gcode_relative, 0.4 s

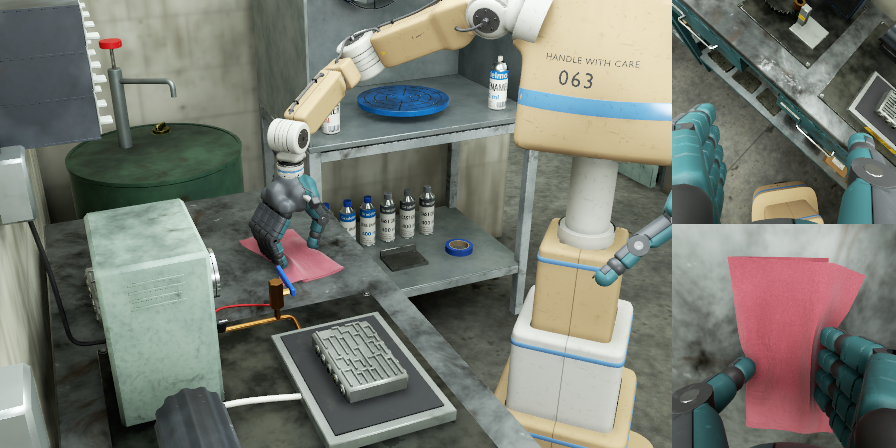R 279 -617 26, 1 0 -100, 83 -56 1, 78, tips 0 -50 180, 43 54 184, 14 54 184, -14 54 184, -43 54 184. L 595 176 248, 53 -21 -82, -6 -98 21, 156, tips 0 97 180, 43 -93 183, 14 -93 183, -14 -93 183, -43 -93 183. Camera 1656 127 837, -82 -38 -44, -41 91 -2

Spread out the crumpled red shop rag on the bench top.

T1 G91 G1 X0.0 Y0.0 Z0.0 A0.0 B0.0 C0.0 S71.0
T1 M100 (thumb) 0.0 2.9 -0.1
T1 M100 (index) 0.0 -1.0 -0.3
T1 M100 (middle) 0.0 -1.0 -0.3
T1 M100 (ring) 0.0 -1.0 -0.3
T1 M100 (little) 0.0 -1.0 -0.3
T2 G91 G1 X-0.4 Y0.2 Z0.2
